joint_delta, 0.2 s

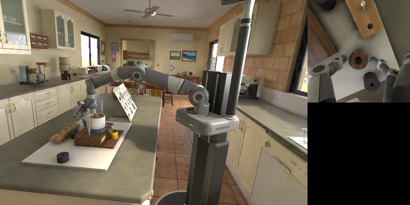R joints 37 68 -19 45 6 79 -16, 643 -497 951, 15 8 -99, 48 -88 0, 69, tips 0 -47 176, 30 124 157, 0 45 178, -30 125 157. Torso joints 837. Base. Camera 793 796 1426, -46 -85 -24, -89 46 5

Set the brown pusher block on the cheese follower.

R500499500501500499500490t500508500i500500500m500492500r500500500 B500500500
